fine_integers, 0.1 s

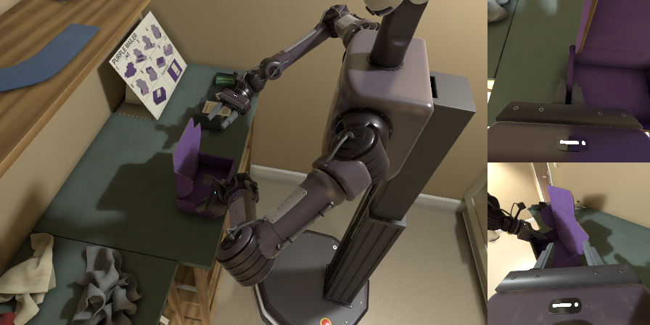R 494 -124 987, 40 87 -29, 90 -43 -3, 56. L 467 147 847, 68 3 -74, 5 -100 0, 9. Base. Camera 185 756 1823, 15 -64 -75, -96 -27 4
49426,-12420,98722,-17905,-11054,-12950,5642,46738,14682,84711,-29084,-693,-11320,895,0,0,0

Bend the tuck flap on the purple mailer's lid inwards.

52229,-11396,101168,-14706,-11857,-12475,5642,46694,14654,84176,-29187,-637,-11202,537,-1,12,-1
